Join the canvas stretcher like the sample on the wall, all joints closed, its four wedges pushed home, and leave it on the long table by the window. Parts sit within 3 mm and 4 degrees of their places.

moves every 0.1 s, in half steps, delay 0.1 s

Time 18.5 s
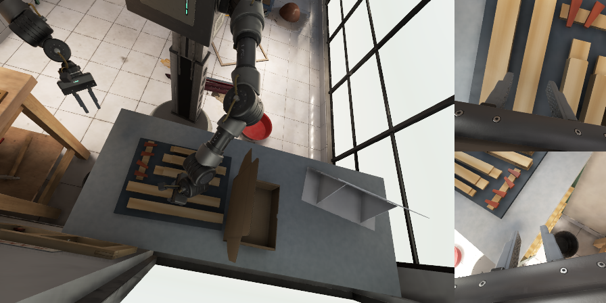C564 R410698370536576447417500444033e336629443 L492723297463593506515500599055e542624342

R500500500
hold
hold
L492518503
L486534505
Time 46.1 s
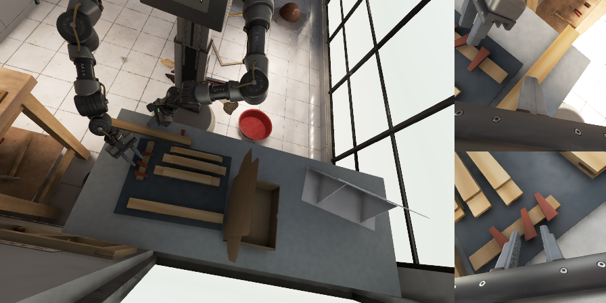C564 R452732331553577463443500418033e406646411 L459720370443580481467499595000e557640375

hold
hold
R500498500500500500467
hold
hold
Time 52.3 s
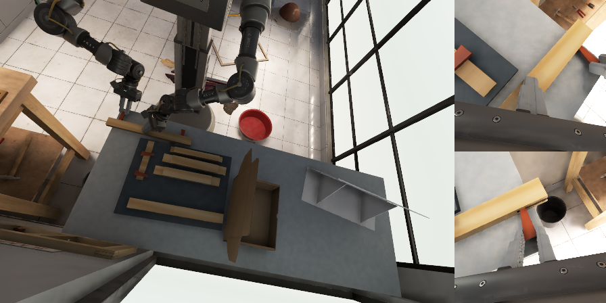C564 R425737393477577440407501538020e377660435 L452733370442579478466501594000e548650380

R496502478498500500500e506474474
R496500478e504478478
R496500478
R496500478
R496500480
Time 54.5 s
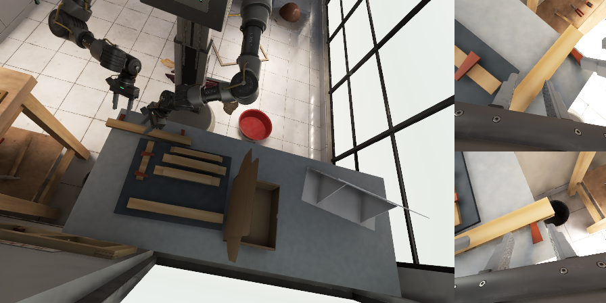C564 R426725388480577439406502534055e380675449 L453726370443580480467500594043e551644377

R507486493498480502500e436416450 L529490488500508500500
R507492489500476502500e420382429 L537494485502510500500
R509498491502476500500 L538494483500510500500
R511498491502474500500 L540494483500510500500
R515496489502464500500 L556494479500516500500
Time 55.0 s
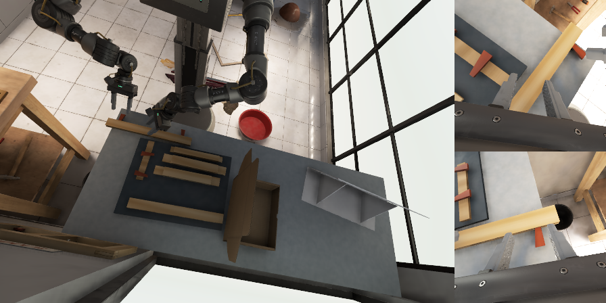C564 R427722386488576437402500520055e369662443 L460722367442580483472500596043e558640375

R519496486502452500500 L579496471500520502500
R524496478502442500500 L598496460500524502500
R528496474502436500500 L608498457500528502500
R530496477502436500500 L608496457500528502500
R528498478502436500500 L608498457502528502500
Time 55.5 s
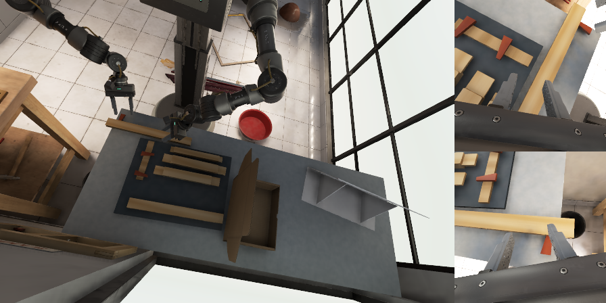C564 R431722382508578437401499486055e360645439 L476721360440579492487500599043e574635376

R528498480500436500500 L604496459500528500500
R526498482502436500500 L602498461500526500500
R526498482502436500500 L583506467500522500500
R526496480502436500500 L556518477502514500500
R525498484502438500500 L527518490500508500500
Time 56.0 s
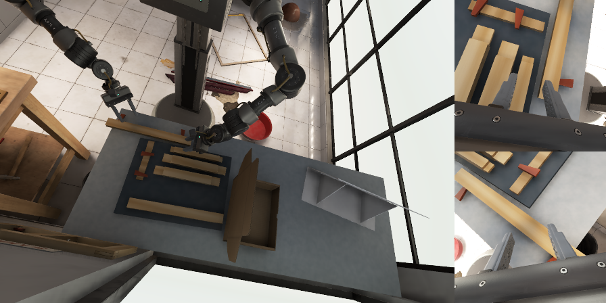C564 R438721377541579454426499433055e359638436 L503721350439579507511500599043e586629378

R521498484502436500500 L510512497
R521500486502436502500 L500504500500500500500
R521502486502438502500 L498500500
R519514488502450502500
R513530493502468500500
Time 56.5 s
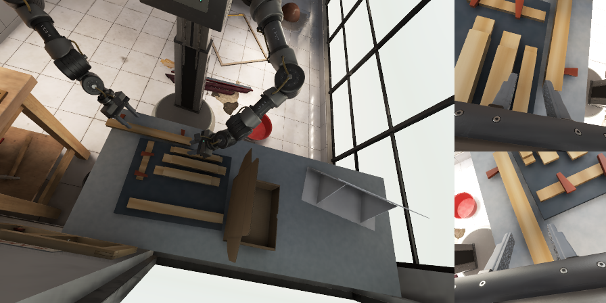C564 R443721373558580481470499405055e368632426 L507723348439578509515500599043e586630378

R504530498502486500500
R500518502
hold
hold
hold
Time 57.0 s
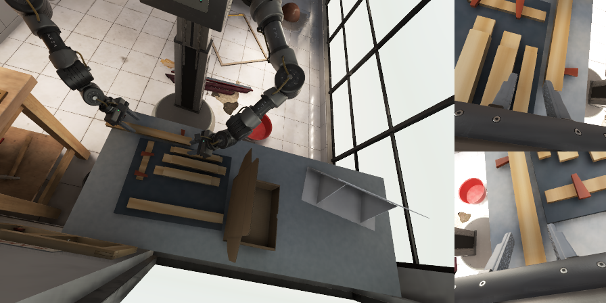C564 R445726372560580491484500401055e374634421 L507723348439578509515500599043e586630378

hold
hold
R500498502 L500500500
R502498502
hold
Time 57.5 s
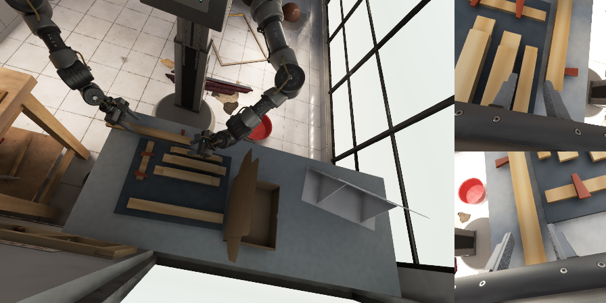C564 R445725372559580491484500401055e374634421 L507723348439578509515500599043e586630378

hold
hold
hold
R516512501 L496518500
R530524501 L490536501
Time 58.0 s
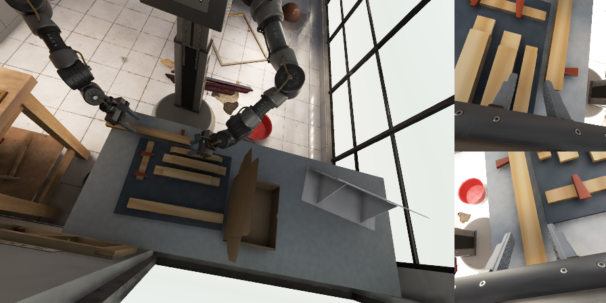C564 R445725372559580491484500401055e374634421 L507723348439578509515500599043e586630378

R532538499 L488546501500498500500
R520544496 L490542499
R512546499 L492536501
R508540501 L494530501
R504524500 L496518502
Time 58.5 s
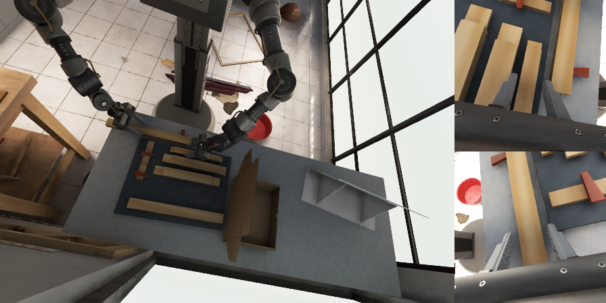C564 R451733371559580491484501401055e380640420 L505731348439578509514500599043e581636379

hold
hold
R500506500500500500460 L502502498500500500460
R500506500500500500460 L502502498500500500460
R502506502502500500460 L500500500500500500461
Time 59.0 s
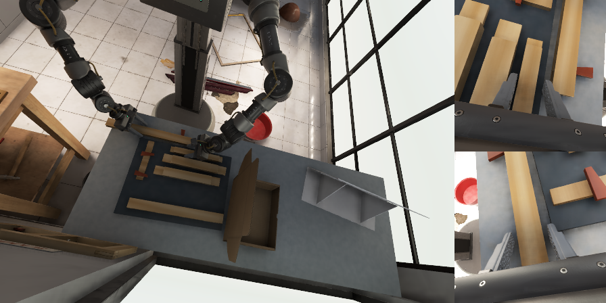C564 R451736371560580490484499401053e381642420 L504734348439578509514500599039e580638379

R500500500502500500460
hold
hold
L500476500
R500496500 L506454501
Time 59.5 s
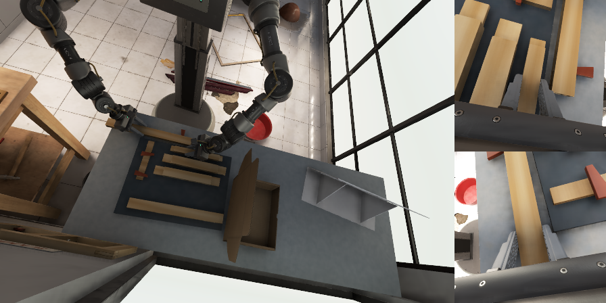C564 R451737372560580490484500401039e381642420 L504735348439578509514500599027e580638379

R500474500 L525442508500494500500e550454504
R502448500e480458494 L547448518500488500500e571458518
R502426500 L548458526500482502500e576470525
R502422502 L538470527500478502500
R504420500 L522482526500476500500
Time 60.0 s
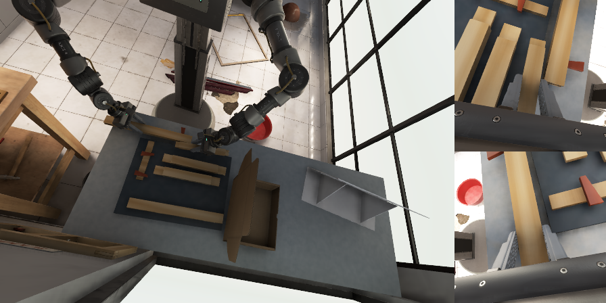C564 R451729372559580490483500401039e379636419 L511724351438578504507500600027e592630381

R510426499500498500500 L510492523500474500500
R539432495500496500500 L505496516500474500500
R567442488 L505498510502476500500
R574458478498508498500 L506498503502476500500
R559478471500518498500 L506498497500474500500
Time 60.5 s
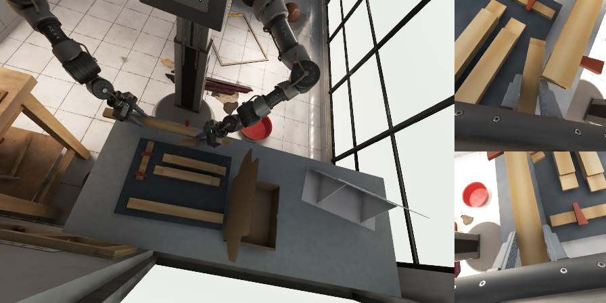C564 R458712371559580491485500401039e378626416 L514721356438578491486500599027e602630386

R556486459499530494500 L495494494500472502500
R550496452499540494500 L489494489500472502500
R536504451498542496500 L496496482500474502500
R528510452498540500500 L508498475500476500500
R522508460498532500500 L514498477500482500500
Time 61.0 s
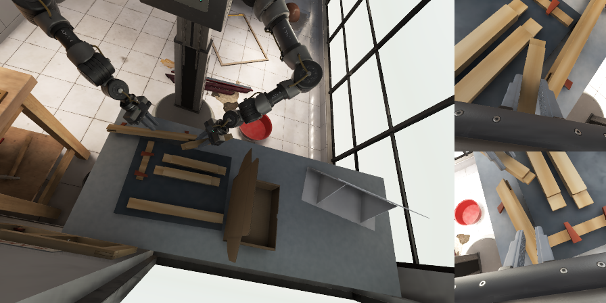C564 R469709362556580479464501407010e386628412 L516721353442578478464500593027e605631389

R516504477
hold
hold
hold
R481508510496490502540
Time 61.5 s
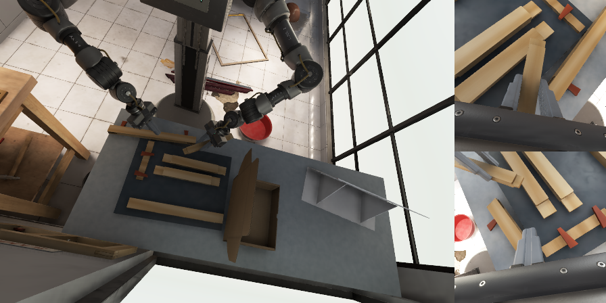C564 R472710356553580471452500413000e389630411 L518720350444578473457500590027e605632389

R466516521492478503540
R449522532488470503540
R445524535488468503540
R443526535486466503540
R443526535486466505528
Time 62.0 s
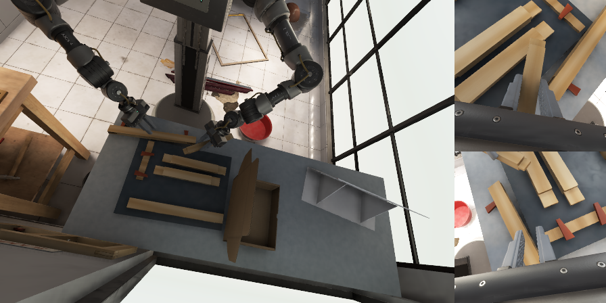C564 R464714362556579474467493406027e382630415 L518720350444578473457500590027e605632389

R445528535486466505500
R449530532488468503500
R462534523492476503500
R477532514496486502500
R492520505
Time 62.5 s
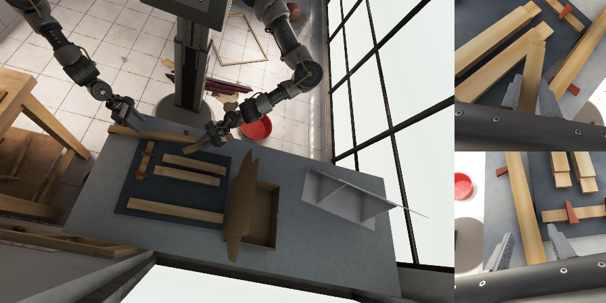C564 R452720369559578481491482402055e374631420 L518720350444578473457500590027e605632389

R498510502
hold
hold
hold
R506518497498500500500
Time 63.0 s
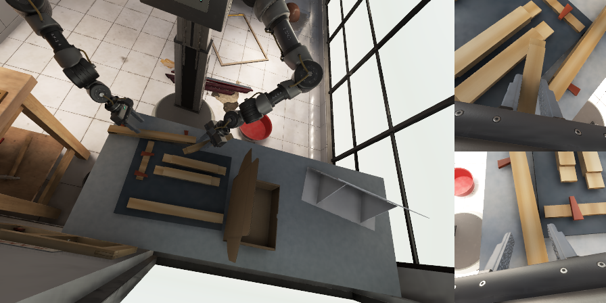C564 R450724370559578482495481402055e374633421 L518720350444578473457500590027e605632389

R513534493
R515544491
R511540491
R509536493
R506530495
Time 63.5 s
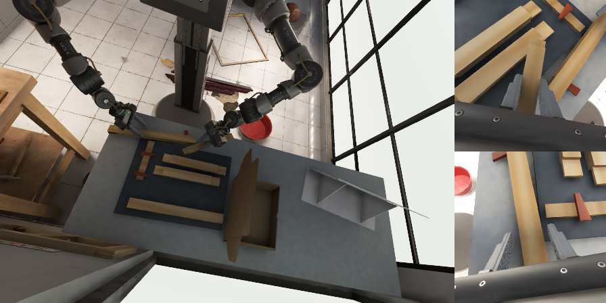C564 R453732368559578482495480402055e379638420 L518720350444578473457500590027e605632389

R504518496
hold
hold
R500500502500500502460
R500500502500500502460
R500500500500500500460
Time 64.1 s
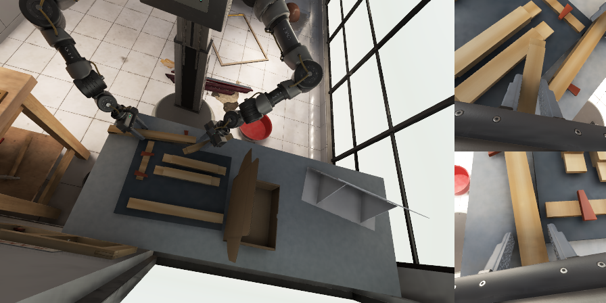C564 R453735367559578481495480402054e381641419 L517720350444578473457500590027e605632389

R500500500500500500460
hold
hold
hold
R496490504504502498500
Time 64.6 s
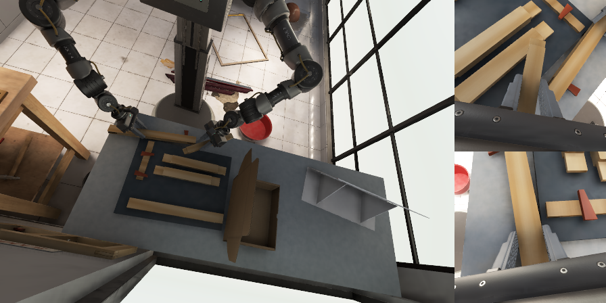C564 R453735367559579481496480402039e381641419 L517720350444578473457500590027e605632389

R491484511510506497500
R486484519518510498500
R482494527524512496500
R482504527524510496500
R484512523520508496500
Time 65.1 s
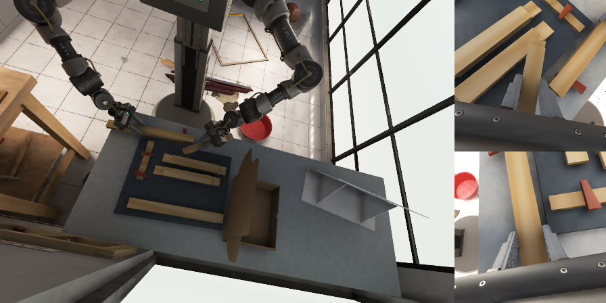C564 R450733371559580488489493401039e379639420 L517720350444578473457500590027e605632389

R493516511
R498518504
R500514500
R500506502
hold
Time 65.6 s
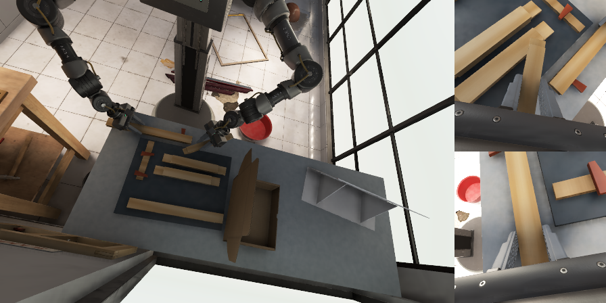C564 R449736373560579492486500401039e379641421 L518720350444578473457500590027e605632389

hold
R500502502500500500510
hold
hold
hold
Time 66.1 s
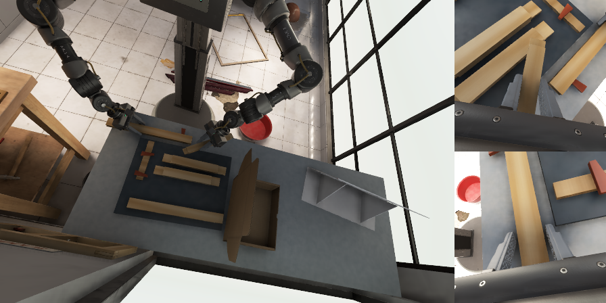C564 R449737373560580491486500401049e379641421 L517720350444578473457500590027e605632389

R500502500
R502502500500502502500
R502502500502502502460
R502500500500500502460
R500500500500500500460
R500500500500500500460
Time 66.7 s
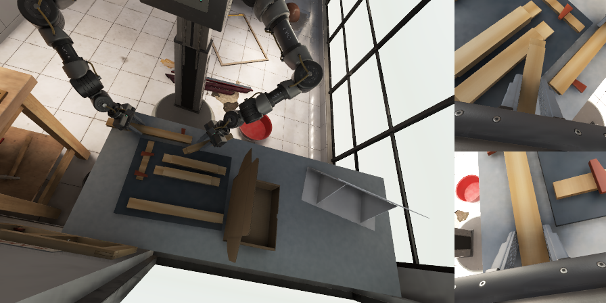C564 R449737373559580491485500401039e380641420 L517720350444578473457500590027e605632389

R498500500500500500490
R498500500500500500490
R500500500500500500490
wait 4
R500476502
R500452502
R500432498
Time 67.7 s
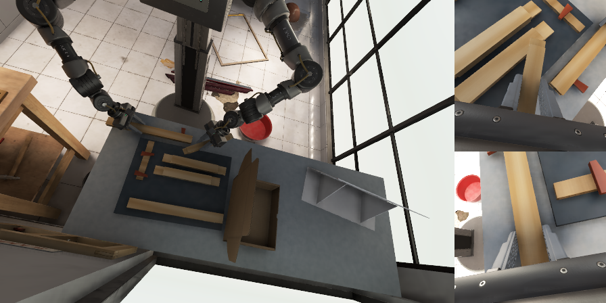C564 R449735374559580491485500401039e379641420 L517720350444578473457500590027e605632389

R500428500
R498426500
R504428500
R528432496500496498500
R555440493 L502498504
